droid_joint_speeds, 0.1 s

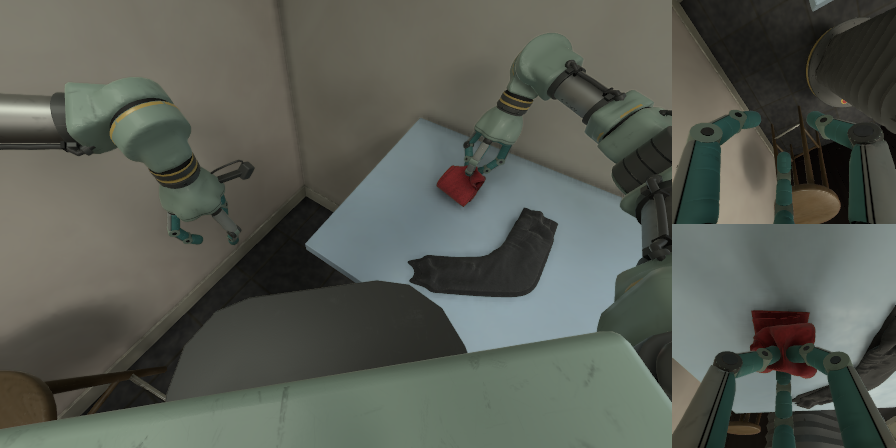R joints 75 52 -72 66 135 -123 -134, 525 -415 886, -16 19 -97, -98 -18 13, 9, tips 0 -12 145, 11 5 144, -12 6 145. L joints 105 42 -109 125 -113 92 -75, 401 175 931, 0 1 -100, -63 -78 0, 60, tips 0 38 147, 33 -19 147, -33 -19 147. Torso joints 341. Base. Head -8 56. Camera 96 -11 1363, 55 -8 -83, -14 -99 0

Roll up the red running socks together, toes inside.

[0.04, -0.39, 0.01, -1.01, 0.25, -0.41, -0.45, 1.00, 0.000, 0.000, 0.000, 0.000, 0.000, 0.000, 0.000, 0.000, 0.000, 0.00, 0.00, 0.00, 0.00, 0.00, 0.00, 0.00, 0.58, 0.000, 0.000, 0.000, 0.000, 0.000, 0.000, 0.000, 0.000, 0.000, 0.000, 0.000, 0.000, 0.00, 0.00, 0.00]
